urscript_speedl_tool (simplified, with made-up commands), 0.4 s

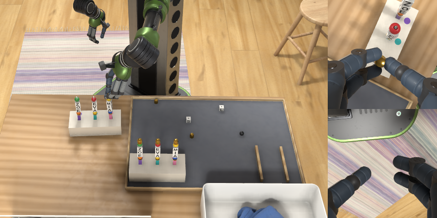R -288 1461 1844, -1 100 0, -62 0 -78, 27, tips 0 -23 145, 12 22 147, -12 22 147. L -156 1116 1115, -39 90 -17, -39 0 92, 1, tips 0 10 145, 12 -9 147, -12 -7 146. Base. Camera 2102, 2 73 68, 100 -2 0

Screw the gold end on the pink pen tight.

right: speedl(in_tool([0.000, 0.000, 0.000, 0.00, 0.00, 0.00]), a=5)
right: rq_move(200)
right: set_thumb([0.000, 0.000, 0.000])
right: set_index([0.000, 0.000, 0.000])
right: set_middle([0.000, 0.000, 0.000])
left: speedl(in_tool([0.000, 0.001, 0.002, 0.00, -0.01, 0.00]), a=5)
left: rq_move(245)
left: set_thumb([0.000, 0.056, 0.024])
left: set_index([0.000, -0.045, 0.020])
left: set_middle([0.000, -0.038, 0.013])
set_base([0.000, 0.000, 0.000])
